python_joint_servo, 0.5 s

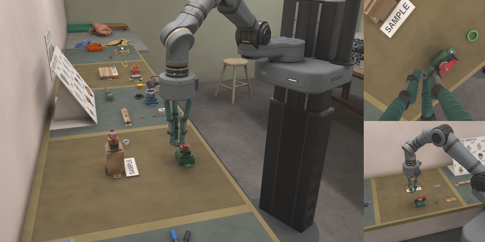R joints 18 -30 48 79 -17 60 -155, 648 48 100, 2 -1 -100, -47 -88 0, 17. Torso joints 818. Base. Camera 1226 772 562, -58 -71 -40, -77 64 0
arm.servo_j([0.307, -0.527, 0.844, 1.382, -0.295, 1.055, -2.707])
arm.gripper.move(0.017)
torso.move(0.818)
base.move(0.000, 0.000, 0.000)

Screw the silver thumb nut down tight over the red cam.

arm.servo_j([0.400, -0.628, 0.734, 1.633, -0.247, 0.903, -2.701])
arm.gripper.move(0.010)
